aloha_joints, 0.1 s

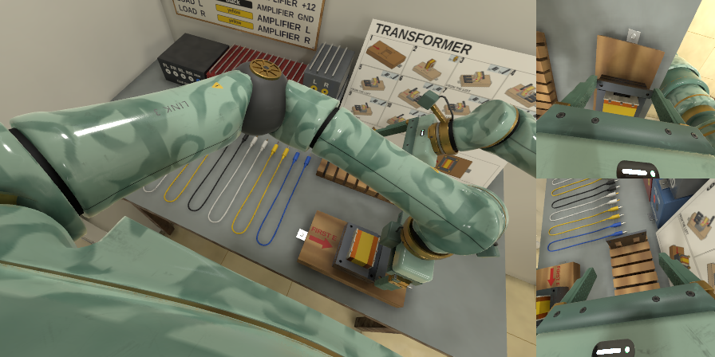R joints 76 29 -89 73 -79 58 -82, 547 -47 111, -1 71 -71, 100 1 0, 110. L joints 81 -12 -102 86 105 -97 -140, 327 -132 86, 0 0 -100, -100 0 0, 95. Torso joints 336. Base. Head 25 60. Camera 128 29 576, 46 22 -86, 43 -90 0
[1.415, -0.203, -1.776, 1.500, 1.824, -1.694, -2.441, 0.86, 1.328, 0.513, -1.545, 1.266, -1.376, 1.019, -1.423, 1.00, 0.336, 0.000, 0.000, 0.000, 0.442, 1.039]

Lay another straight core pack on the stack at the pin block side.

[1.403, -0.196, -1.783, 1.497, 1.806, -1.684, -2.445, 0.77, 1.328, 0.513, -1.545, 1.266, -1.375, 1.019, -1.424, 1.00, 0.336, 0.000, 0.000, 0.000, 0.444, 1.037]
